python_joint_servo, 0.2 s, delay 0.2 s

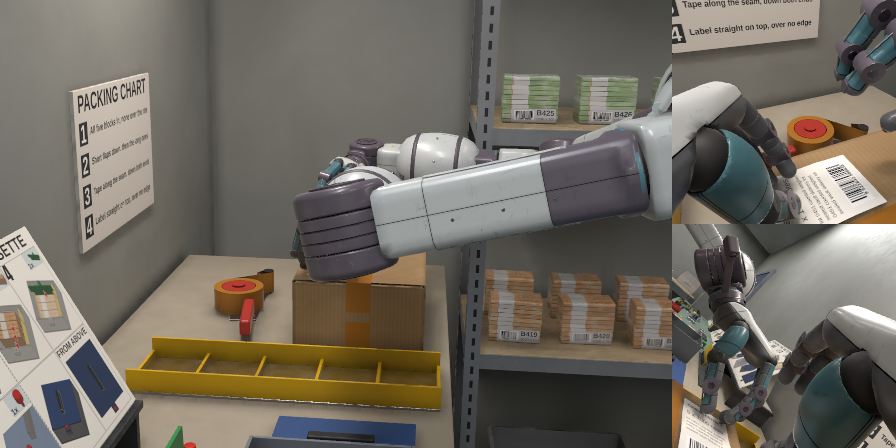R joints 66 47 -47 63 -34 82 81, 752 -285 238, 13 72 -68, -13 69 71, 61, tips 21 16 153, 30 98 154, 6 98 155. L joints 89 22 -96 103 21 -62 119, 720 -183 166, 22 -50 -84, -97 -16 -16, 13, tips 21 -41 153, 30 -75 154, 5 -74 154. Torso joints 541. Base. Camera 108 1297 660, 36 -90 -25, -93 -37 1
right.servo_j([1.156, 0.822, -0.820, 1.100, -0.598, 1.433, 1.420])
right.gripper.move(0.061)
right.move_thumb(0.021, 0.016, 0.153)
right.move_index(0.030, 0.098, 0.154)
right.move_middle(0.006, 0.098, 0.155)
left.servo_j([1.555, 0.376, -1.673, 1.791, 0.364, -1.083, 2.069])
left.gripper.move(0.013)
left.move_thumb(0.021, -0.041, 0.153)
left.move_index(0.030, -0.075, 0.154)
left.move_middle(0.005, -0.074, 0.154)
torso.move(0.541)
base.move(0.000, 0.000, 0.000)

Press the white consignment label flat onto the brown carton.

right.servo_j([1.181, 0.855, -0.804, 1.184, -0.594, 1.331, 1.503])
right.gripper.move(0.060)
right.move_thumb(0.021, 0.018, 0.153)
left.servo_j([1.552, 0.291, -1.672, 1.701, 0.379, -1.072, 2.073])
left.gripper.move(0.017)
left.move_middle(0.005, -0.081, 0.158)
base.move(0.000, 0.000, -0.001)
